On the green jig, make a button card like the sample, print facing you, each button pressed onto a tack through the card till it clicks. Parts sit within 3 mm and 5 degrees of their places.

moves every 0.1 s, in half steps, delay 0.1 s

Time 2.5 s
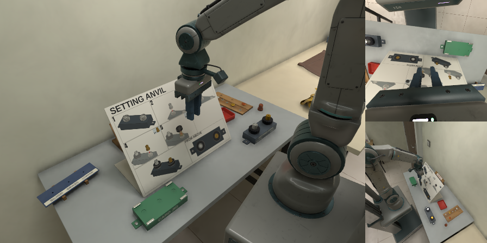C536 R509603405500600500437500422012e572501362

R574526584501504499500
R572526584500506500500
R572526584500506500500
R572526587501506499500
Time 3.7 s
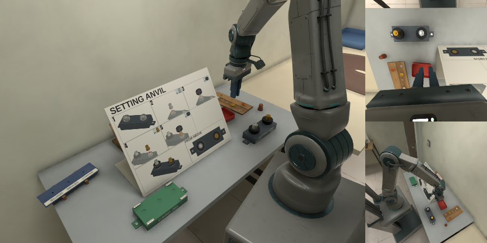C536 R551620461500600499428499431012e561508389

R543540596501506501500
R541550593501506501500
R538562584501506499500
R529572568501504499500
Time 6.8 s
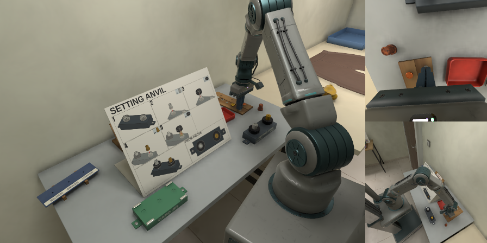C536 R565655491500600500423500436001e559534429

R496438490
R490422473
R483416455
R474426432
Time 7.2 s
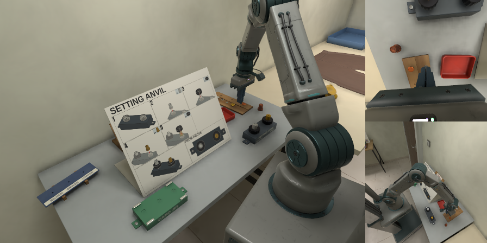C536 R564643488500600500423500436001e559527421

R464444414
R459466401499500499500
R459482396
R458496394
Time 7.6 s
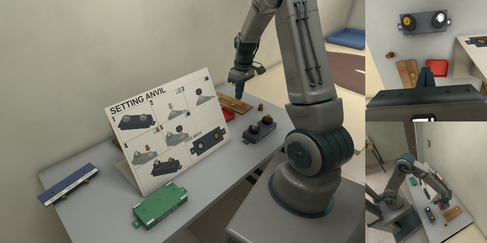C536 R557630471500600500423500436001e559515404

R457504396
R455510394
R454514396
R452514397
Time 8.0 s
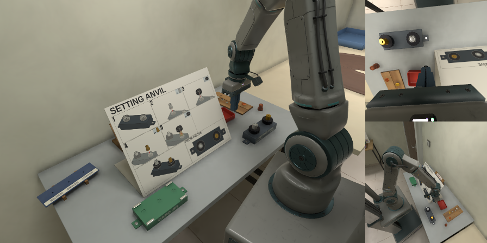C536 R548631449500600500423500436001e559508389

R448514399
R444514400
R441516403
R438516406
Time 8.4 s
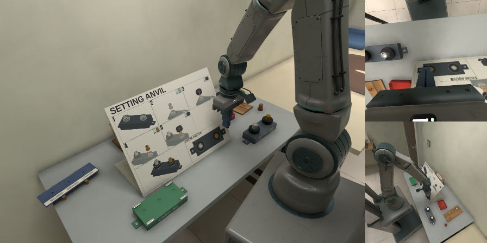C536 R537634428500600500423500436001e559505379

R434514407
R430514409
R427516412
R423516416
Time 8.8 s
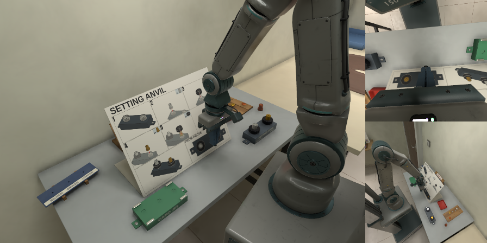C536 R523637408501600500423501436001e556504373

R420514419
R417514422
R416514423e443516472
R414514425
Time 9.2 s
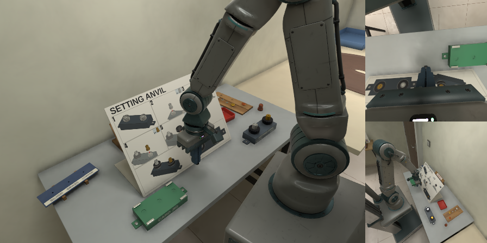C536 R506640391501600500423501436001e547507369

R412514425
R412516427
R413516429
R419514432
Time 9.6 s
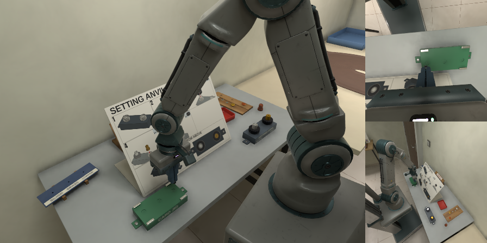C536 R488643375501600500423501436001e534511362

R427514437
R440514450
R453512462
R470512476
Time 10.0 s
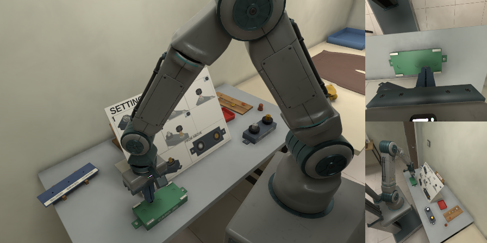C536 R472646362501600500423501436001e524517356

R484512487
R496508496
hold
hold
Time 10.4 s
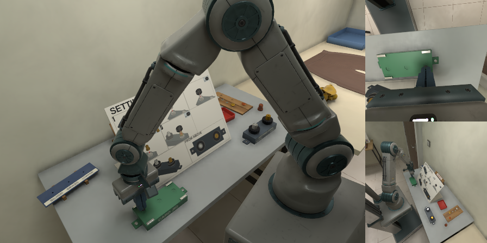C536 R468649359500600500423501436001e520520354

hold
hold
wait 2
R501510501
R501518501
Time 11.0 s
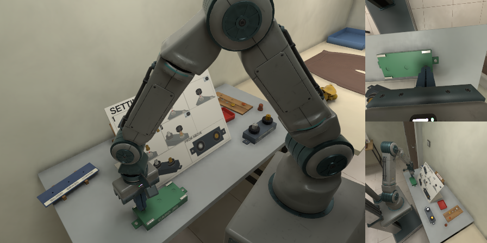C536 R468649359500600500423500436001e520520354

R501518501
R501512501
R500506500
hold
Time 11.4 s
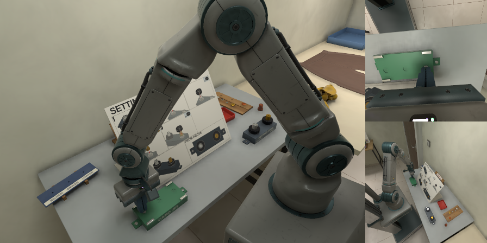C536 R468652359500600500423500436001e518521355

hold
R500504500500500500511
hold
hold
R500498500
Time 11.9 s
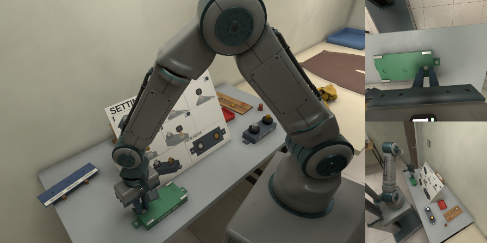C536 R468652359500600500423500436012e518521355

R500494500
R500486500
R504478504
R513472510
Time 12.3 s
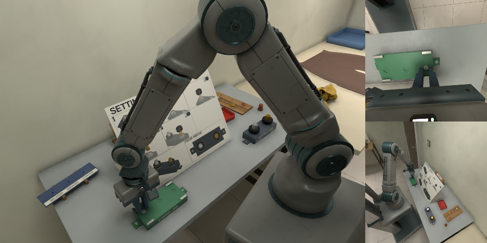C536 R468651359500600500423500436012e519521355

R530470524
R550470541
R568470556
R578470566
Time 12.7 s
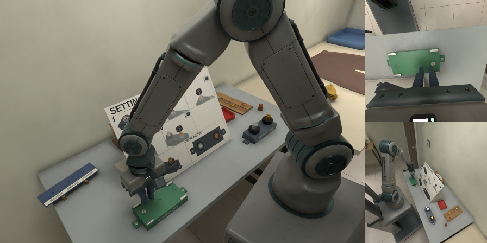C536 R474645364500600500423500436012e526516357

R584470568
R584472568
R584474568
R586474570
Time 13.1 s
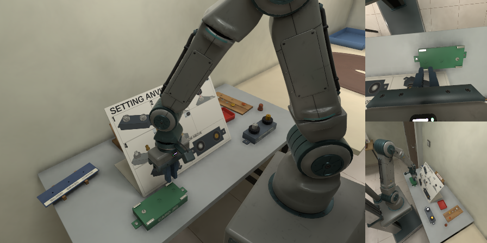C536 R491639377500600500423500436012e540508363

R587474571
R584476571
R580476576
R577476578
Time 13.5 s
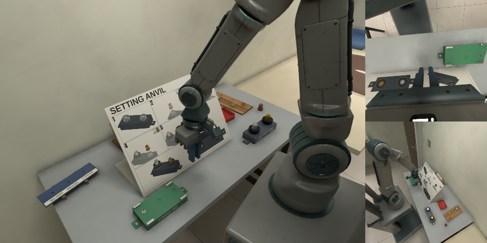C536 R509633392500600500423499436012e555504367

R573474583
R570474586
R565474591
R559474594
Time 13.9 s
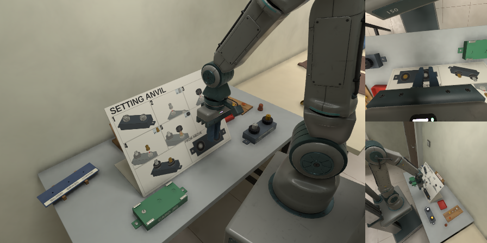C536 R525628409500600499423499436012e564502368

R553474597
R549474599
R545474603
R539474606
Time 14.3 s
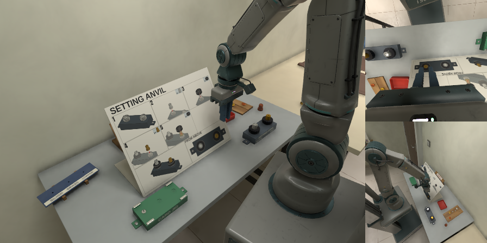C536 R537623429500600499423499436012e565503373

R534476606
R528476606
R521476607
R518478610
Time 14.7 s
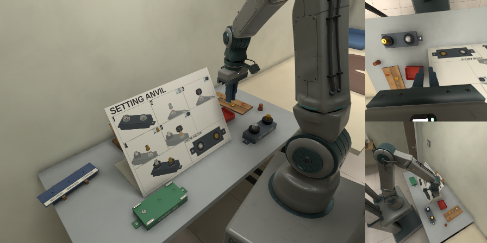C536 R544617451500600499423499436012e560506383

R515482610e467534568
R515488610
R514498609
R515512610
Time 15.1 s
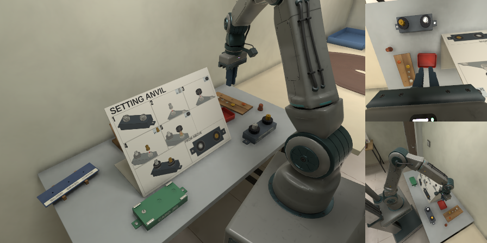C536 R548613475500600499423500436012e553513398

R514530603
R512548593
R509566579
R508584564
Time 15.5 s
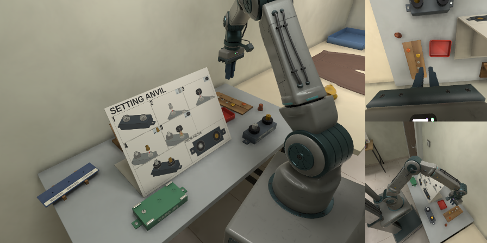C536 R551619496500600499423500436012e550525416

R505594547
R502594530
R502584516
R501568507
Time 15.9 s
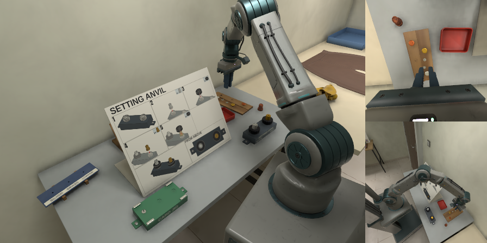C536 R552637507500600499423500436012e550538429

R500550503
R500534500
R500518500
R500508500
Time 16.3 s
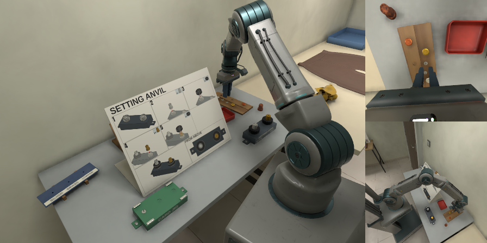C536 R553649508500600500423500436012e549544433

hold
hold
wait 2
R501510499
R501520499
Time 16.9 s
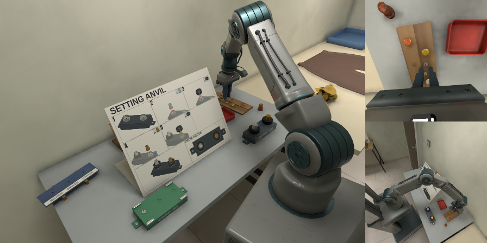C536 R553650508500600500423500436012e549545434

R500524500
R500520500
R500514500
R500510500
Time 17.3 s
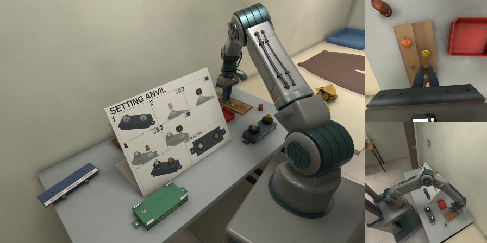C536 R553654508500600500423500436012e549547435

Re494504500
hold
R499500499
R500500500500500500488
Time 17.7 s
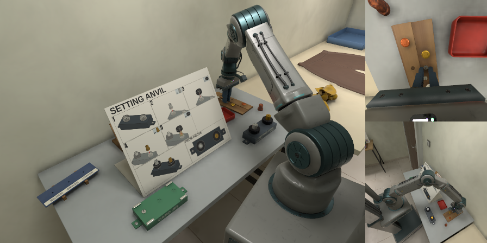C536 R553655508500600500423500436012e548548435

hold
hold
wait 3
R501490499
R501476499
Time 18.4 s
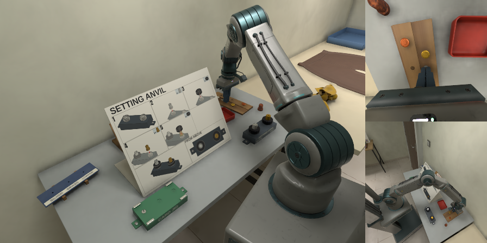C536 R553656508500600500423500436001e548548435

R500456497
R500438494
R498416484
R498404470
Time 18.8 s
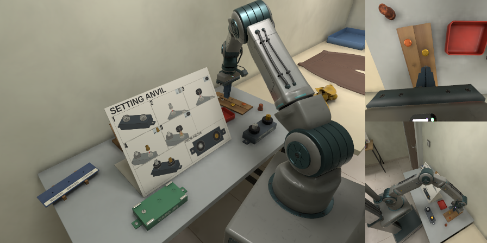C536 R553647508500600500423500436001e549543432

R498406451
R498418434
R496436415
R495454402
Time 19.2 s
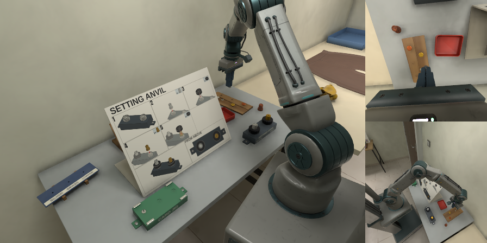C536 R552628498500600500423500436001e550528420

R495474391e506440414
R496490387e509446416
R495504385
R495512388
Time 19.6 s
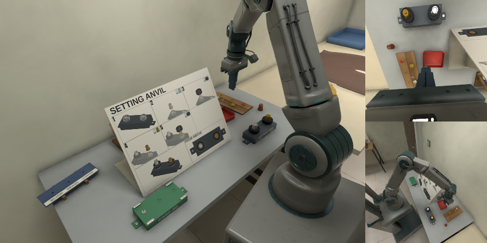C536 R551621476500600500423500436001e552515402

R492518388
R486518388
R482520390
R476520393
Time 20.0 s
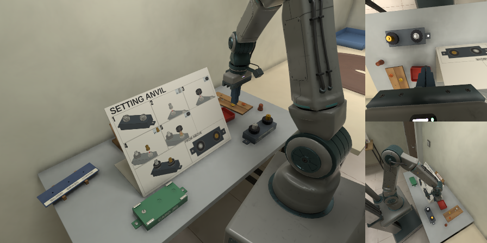C536 R549625452500600500423500436001e557507387

R466522394
R459522396
R454522399
R447520403
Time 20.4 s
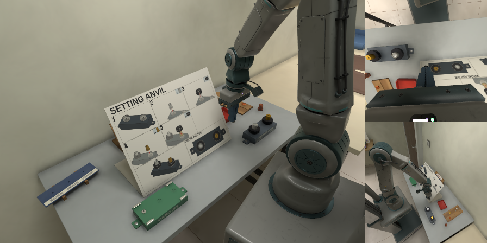C536 R542629430500600500423500436001e562504376

R440520407
R434520410
R427522414
R423520419
